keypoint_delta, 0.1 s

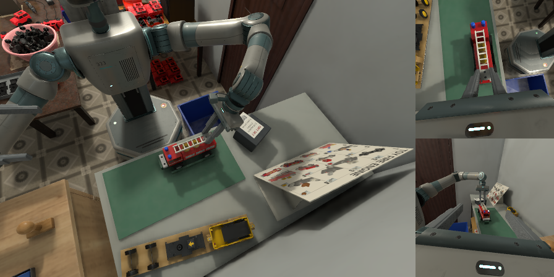R -432 461 228, 98 13 17, 17 3 -98, 128. L 48 637 325, -38 91 -18, -43 0 90, 29. Base. Camera 1556, 7 90 44, 100 -8 0

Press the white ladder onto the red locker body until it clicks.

R500500500 L498509500515501475490501527 B500500500
